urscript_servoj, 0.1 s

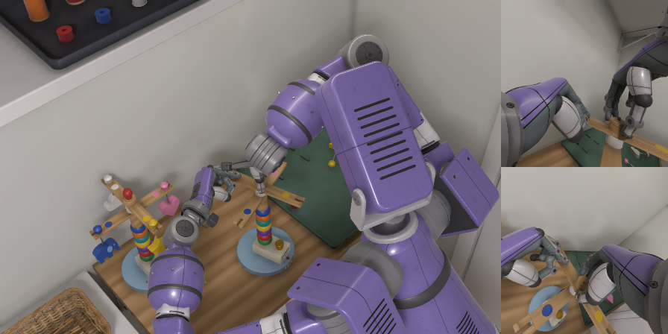R joints 154 13 -109 112 101 -97 139, 419 -33 289, 1 1 -100, 63 -77 0, 33, tips 14 22 125, 24 71 125, 6 71 125, -10 42 56. L joints 83 49 -64 107 137 -24 -15, 480 -16 277, -22 -87 -44, -75 43 -50, 0, tips 21 -44 81, 17 -49 125, 6 -44 74, -10 -40 66. Torso joints 461. Base. Camera -219 681 1344, 47 -50 -72, -77 -63 -6
servoj([2.6835, 0.2352, -1.9050, 1.9626, 1.7573, -1.6997, 2.4307]) # right
rq_move(166) # right
set_thumb([0.014, 0.022, 0.125]) # right
set_index([0.024, 0.071, 0.125]) # right
set_middle([0.006, 0.071, 0.125]) # right
set_ring([-0.010, 0.042, 0.056]) # right
servoj([1.4401, 0.8577, -1.1128, 1.8645, 2.3977, -0.4224, -0.2701]) # left
rq_move(255) # left
set_thumb([0.021, -0.044, 0.081]) # left
set_index([0.017, -0.049, 0.125]) # left
set_middle([0.006, -0.044, 0.074]) # left
set_ring([-0.010, -0.040, 0.066]) # left
set_torso([0.461])
set_base([0.000, 0.000, 0.0000])

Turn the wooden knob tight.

servoj([2.6724, 0.3900, -1.8600, 2.1372, 1.5492, -1.5475, 2.0854]) # right
rq_move(160) # right
set_thumb([0.014, 0.021, 0.125]) # right
set_index([0.024, 0.072, 0.125]) # right
set_middle([0.006, 0.072, 0.125]) # right
set_ring([-0.010, 0.041, 0.060]) # right
servoj([1.4430, 0.8565, -1.1155, 1.8618, 2.3954, -0.4230, -0.2688]) # left
set_index([0.016, -0.054, 0.126]) # left
